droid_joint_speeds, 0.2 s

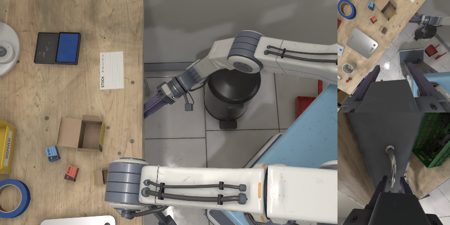R joints -22 104 57 119 63 -62, 738 205 48, 22 93 -30, -24 -24 -94, 36. L joints 39 -7 121 0 66 -39, 493 359 505, 0 0 -100, 0 -100 0, 80. Torso joints 849. Camera 412 332 1292, 20 -15 -97, -72 -70 -4

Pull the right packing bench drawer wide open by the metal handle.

[-0.02, 0.03, -0.08, -0.01, -0.03, 0.05, 0.55, 0.00, 0.00, 0.00, 0.00, 0.00, 0.00, 0.00, 0.000]
